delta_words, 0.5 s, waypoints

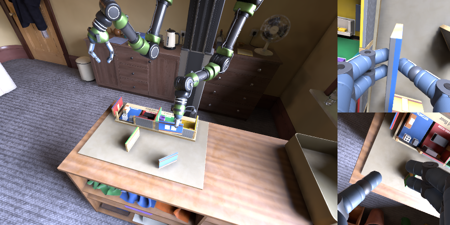R -308 372 778, 0 100 0, 95 0 31, 30, tips 0 -24 146, 12 23 146, -12 23 147. L 96 633 595, 1 100 6, -16 6 -99, 7, tips 0 12 145, 12 -12 147, -12 -12 147. Base. Camera 825, 6 68 73, 100 -8 0

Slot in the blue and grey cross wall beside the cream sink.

R right 0 tipaway 0 close 1t500500500i500500500m500500500 L right 6 up 2 away 37 tipaway 2 ccw 29 tipleft 3 close 7t500490496i500509497m500509497 B500500500
